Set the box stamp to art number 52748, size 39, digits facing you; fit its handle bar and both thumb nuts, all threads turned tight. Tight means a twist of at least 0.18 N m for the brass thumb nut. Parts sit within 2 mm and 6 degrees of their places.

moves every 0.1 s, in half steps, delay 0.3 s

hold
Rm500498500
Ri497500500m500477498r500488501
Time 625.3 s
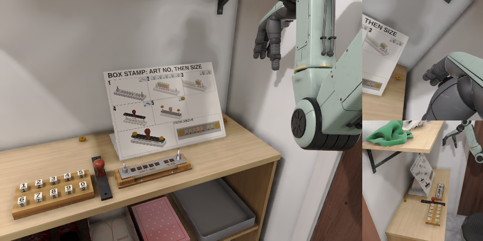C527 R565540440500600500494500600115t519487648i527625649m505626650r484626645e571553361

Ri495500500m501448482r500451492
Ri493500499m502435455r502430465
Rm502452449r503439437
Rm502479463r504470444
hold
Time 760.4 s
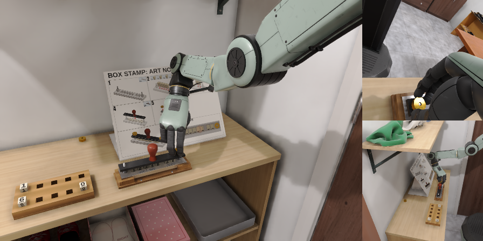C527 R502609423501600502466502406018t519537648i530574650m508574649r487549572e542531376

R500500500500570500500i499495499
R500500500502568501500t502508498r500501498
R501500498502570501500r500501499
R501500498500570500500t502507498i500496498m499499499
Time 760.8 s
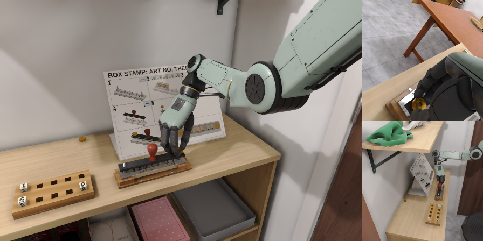C527 R502609424502600501424502435018t519537648i530574650m508574649r487550569e551542365

R500500500499568502500t502506499i500497499
R500500500502568501500t502505499r500500501
R500500500503570499500t502507499
R500500500502570501500i499495499
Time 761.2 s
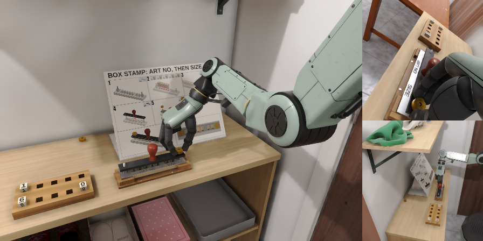C527 R502609424502600499401502488018t519537648i531574650m508574649r486551567e558551351

R500500500502570501500m500498500
R500500500501566498500r500500499
R502500501501564498500t503505499i499497499m501499500
R502500501503562499500t503504499r500500501
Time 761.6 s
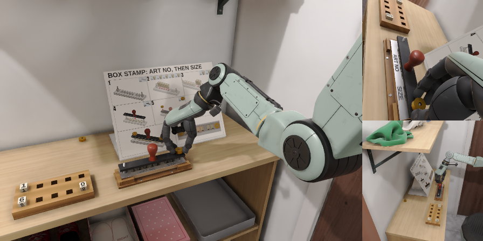C527 R502609424501600498409502541018t519537649i531574650m507574649r486551568e561556336

R500500500503558499500t502503499i499498499r500499503
R500500500501556498500t501502499m500501500r500499505
R502500501500556500500r500499505
R502500501500556500500t501505499i500496499m500499500r500499503
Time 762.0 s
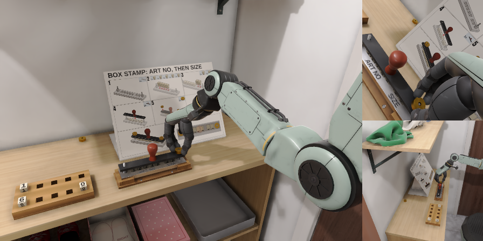C527 R503609424501600498433502575019t520537649i531574650m508574649r486551568e563558327

R500500500501558498500t501508499i500495499r500499500
R500500500501558498500t501510498i499494499m500497499r500501497
R500500500500558500500r500501497
R502500501500562500500t502507498i499496499m500498499r500501497
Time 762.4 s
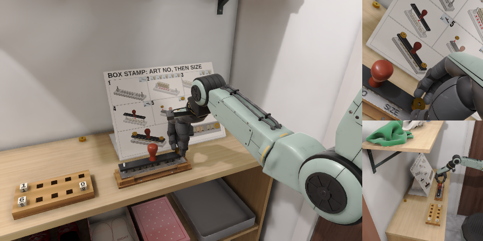C527 R503609424500600498476502597019t519536649i531574650m508574649r487549573e562558325

R502502501498564499500t502504499i499497499m499500500
R500500500498566499500t502503499i500498499r500500501
R500500500498568499500m500501500r500499502
R500502500498570499500r500499504
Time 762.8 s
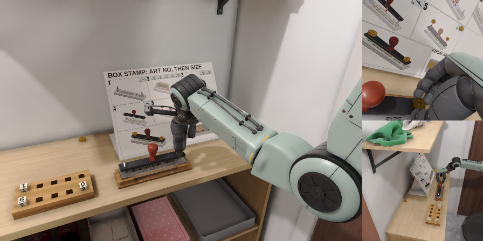C527 R503609423499600498523502597018t519536649i531574650m508574649r487551570e556557328

R500500500498570499500t502505499
R500500500497570498500t502508499i499497500m500499500r500500501
R500502500497564498500t502509498i499496499m500498499r500501498
R500502500498552499500r500501497
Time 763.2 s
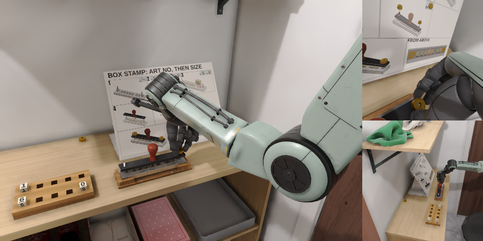C527 R503609423497600499569502573019t519536649i531574650m508574649r487549573e546553337

R503500499498536499500t503507499i499497499m500499500r500501497
R503500499497518501500t503505499i499498499
Rr500499500
Rt502504499m500501500r500499502
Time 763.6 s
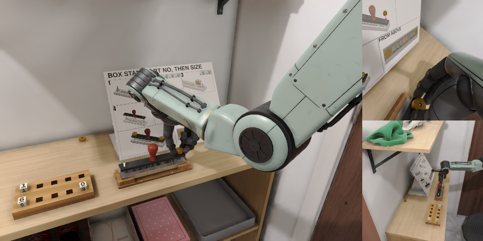C527 R503609423498600500591502542018t519536649i531573650m508574649r487550571e538548345

R502500501498500499500
Rt501504499i500498500r500500503
Rt501506499m500499500
R501500498500498500500t501504499i500499500m500499500r500500501
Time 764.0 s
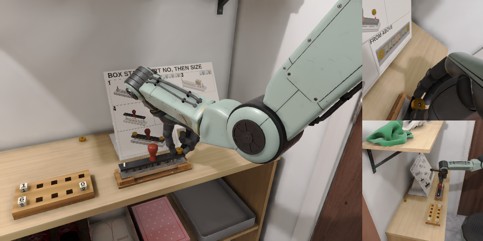C527 R503609423498600500592502538019t520535649i531574650m508574649r487550571e537547346

R501500498500494500500t500501500i500500499m500499500r500500499
R502500501500490500500t500499500m500501500
R502500501500486500500t500499500i500501500m500502500
R500500500500478500500t500499500r500500499
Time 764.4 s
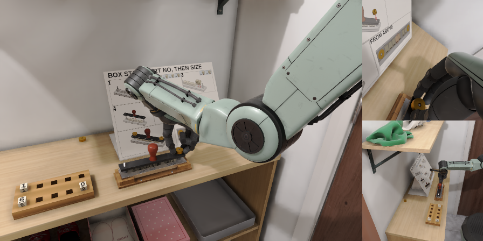C527 R503609423498600499592502539019t520535649i531574650m508574649r487550573e537548346

R500500500500464500500t500499500i500502500m500502500
R500498500500452500500t500496500i500504500m500504500
R501500498500442500500t500496500m500503500
R500500500502434501500i500504500r500500501
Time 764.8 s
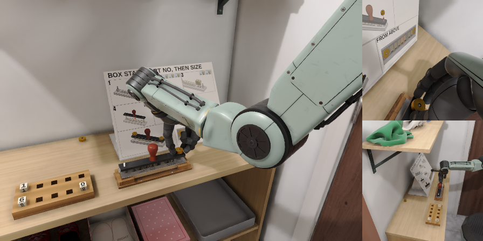C527 R503609424498600498583502556023t519533649i531575650m508576649r487550572e541550342

R500500500502432501500t500500499m500501500r500499504
R502500501502432501500t500502499r500499506
R500500500501432503500m500501500r500499506
R500500500501432503500t500501500
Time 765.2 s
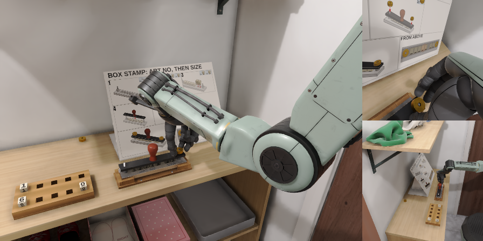C527 R503609423499600498553502585030t519530649i531579650m508579649r487550572e551555333

R500500500502436501500r500500502
R500500500502438501500r500500501
R499500502501440503500
R499500502501442503500
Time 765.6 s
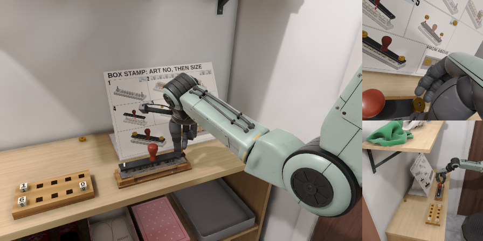C527 R503609423500600497504503600029t519531648i531580650m508580649r487548579e559558326

R500500500499444502500
R500500500499444502500
R497500501499444502500
R497500501500442500500
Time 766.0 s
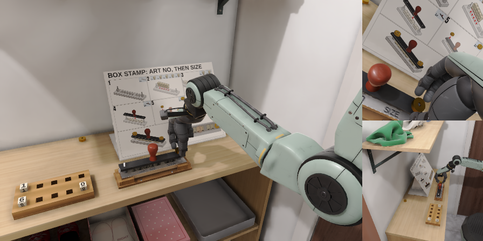C527 R503609424501600498460502591029t519532648i531580650m508580649r487548579e562558325

R500498500500440500500
R500500500499438502500
R499500502499438502500
R500500500498436499500
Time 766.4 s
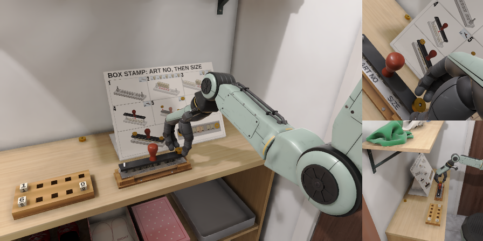C527 R502609424502600499424502565029t519532648i531580650m508580649r487548579e562557331

R500500500498432499500
R500500500497432501500
R500500500497432501500
R500500500498432499500
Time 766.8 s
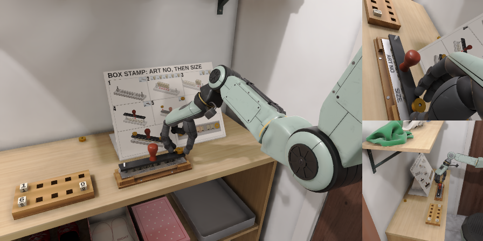C527 R502609424502600500402502522029t519532648i531580650m508580649r487548579e560554343

R500498500498432499500
R498498499498432499500
R498500499498432499500
R500500500498432499500
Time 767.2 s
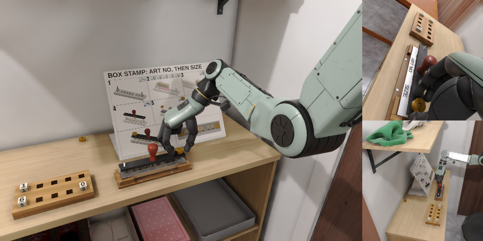C527 R502609424502600501405502470029t519532648i531580650m508580649r487548579e555547357

R501498498498432499500
R501498498501432498500
R500498500501432498500
R500500500499432497500
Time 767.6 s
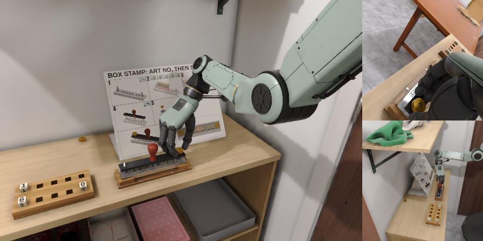C527 R502609423500600501437501422029t519532648i531580650m508580649r487548579e548537371

R498498499499434497500
R500498500501444498500
R501498498501458498500
R501500498499476497500
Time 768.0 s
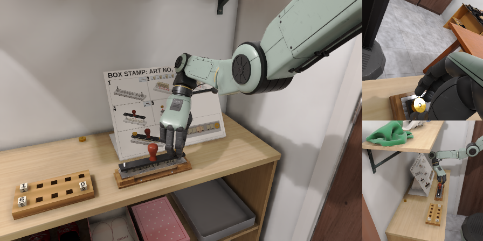C527 R502609423500600502484502401029t519532648i531580650m508580649r487548579e538526380

hold
hold
R500500500500504500500t500501500
R500500500500506500500t500504500i500496500m500496500
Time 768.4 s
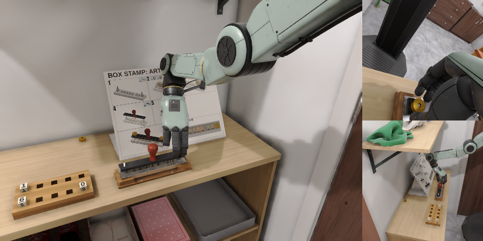C527 R502609423500600502505502400029t519532648i531580650m508580649r487548579e533521382

R500500500500506500500t500508500i500493500m500493500
Rt500510500i500490500m500491500
R501500498500502500500t500505498i499500499m500500499r500500499
R501500498t501514495i499497498m500498498r500500497
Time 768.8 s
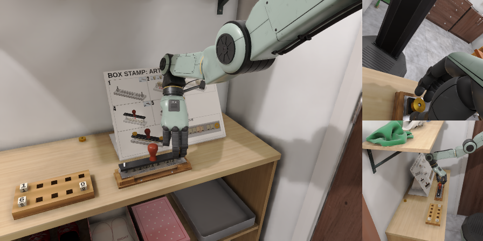C527 R502609423500600502501502400023t520534649i531577650m508576649r487548579e534522382

R501502498500502500500t502524491i498492496m499494496r500500496
R500500500500504500500t503525491i498489496m499492496
R499500497500510500500t503525491i498487496m499490496r500500497
R499498497500518500500r500500497
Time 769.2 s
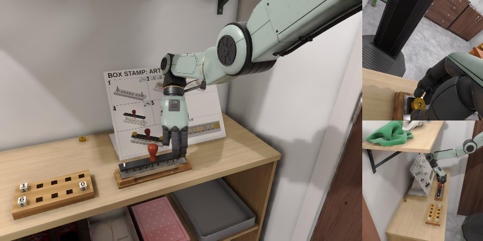C527 R502609423500600502500502400017t520538648i531575649m508574648r487549577e534522381

R499498497500532500500r500500497
R498500499500548500500r500501497
R500500500499560502500r500501497
R500498500501566503500
